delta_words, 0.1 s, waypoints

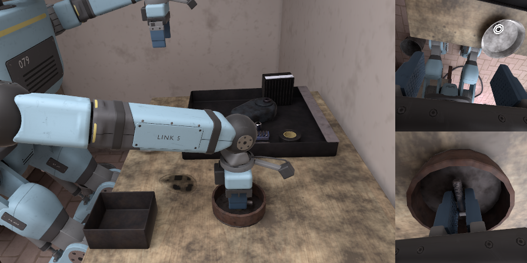R 54 496 524, 0 100 0, -4 0 -100, 15. L -127 242 972, 0 100 0, -6 0 -100, 94. Camera 519, -4 51 86, 100 7 0

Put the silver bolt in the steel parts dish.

R left 10 up 56 away 10 tipaway 0 close 15 L right 1
